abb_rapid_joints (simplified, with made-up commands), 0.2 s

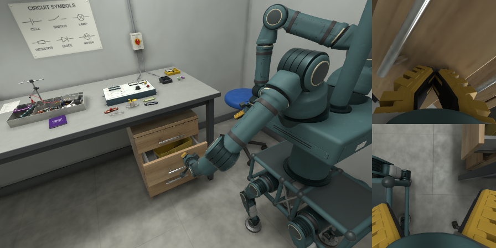R joints -32 75 -11 119 -45 -23 -27, 360 101 613, 0 44 -90, 98 16 7, 87. L joints 90 108 45 68 64 28 -64, 479 425 425, 93 -10 -36, 36 48 80, 0. Torso joints 10. Camera -311 745 1197, 78 -33 -53, -43 -90 -7
T_ROB_R: MoveAbsJ [-32.4,75.0,-11.4,119.4,-45.2,-23.3,-27.3], v10, fine, tool0;
T_ROB_R: g_MoveTo 87.1;
T_ROB_L: MoveAbsJ [89.9,108.2,45.0,67.9,63.8,27.5,-64.1], v10, fine, tool0;
T_ROB_L: g_MoveTo 0.0;
Set_torso [9.6];

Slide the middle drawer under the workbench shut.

T_ROB_R: MoveAbsJ [-32.4,75.0,-11.4,119.4,-45.3,-23.3,-27.3], v10, fine, tool0;
T_ROB_L: MoveAbsJ [81.7,109.6,46.9,60.0,64.6,26.9,-60.3], v300, fine, tool0;
